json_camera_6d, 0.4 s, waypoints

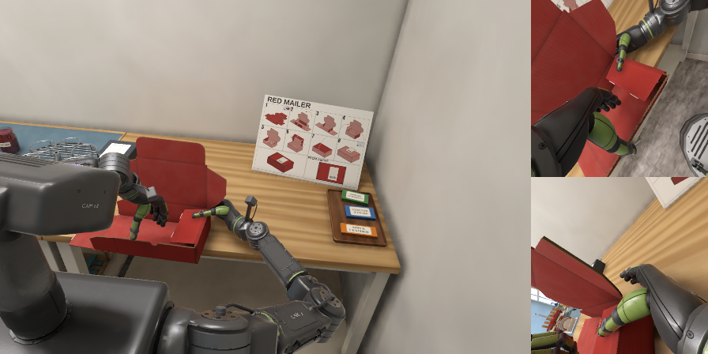R -202 95 1067, -99 -7 7, 9 -42 90, 96, tips 21 -12 122, 21 106 124, 4 106 125, -13 107 122, -28 104 102. L -318 140 932, -19 90 38, -49 25 -84, 82, tips 15 4 124, 21 -92 125, 4 -93 125, -12 -93 122, -28 -95 107. Base. Camera 1587, 7 -82 -57
{"right": {"position": [-0.202, 0.095, 1.067], "rotation": [0.038, -0.906, -0.421, 0.094, -0.417, 0.904], "gripper": 0.096, "thumb": [0.021, -0.012, 0.122], "index": [0.021, 0.106, 0.124], "middle": [0.004, 0.106, 0.125], "ring": [-0.013, 0.107, 0.122], "little": [-0.028, 0.104, 0.102]}, "left": {"position": [-0.318, 0.140, 0.932], "rotation": [0.850, 0.348, -0.394, -0.489, 0.249, -0.836], "gripper": 0.082, "thumb": [0.015, 0.004, 0.124], "index": [0.021, -0.092, 0.125], "middle": [0.004, -0.093, 0.125], "ring": [-0.012, -0.093, 0.122], "little": [-0.028, -0.095, 0.107]}, "base": [0.000, 0.000, 0.000]}

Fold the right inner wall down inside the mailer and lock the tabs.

{"right": {"position": [-0.201, 0.099, 1.071], "rotation": [0.032, -0.903, -0.429, 0.088, -0.425, 0.901], "gripper": 0.088, "thumb": [0.012, -0.008, 0.122], "index": [0.022, 0.106, 0.124], "middle": [0.004, 0.106, 0.125], "ring": [-0.013, 0.107, 0.121], "little": [-0.028, 0.105, 0.102]}, "left": {"position": [-0.290, 0.132, 0.930], "rotation": [0.678, 0.432, -0.595, -0.714, 0.193, -0.674], "gripper": 0.075, "thumb": [0.015, -0.001, 0.124], "index": [0.021, -0.091, 0.126], "middle": [0.004, -0.091, 0.125], "ring": [-0.013, -0.092, 0.122], "little": [-0.028, -0.093, 0.108]}, "base": [0.000, 0.000, 0.000]}
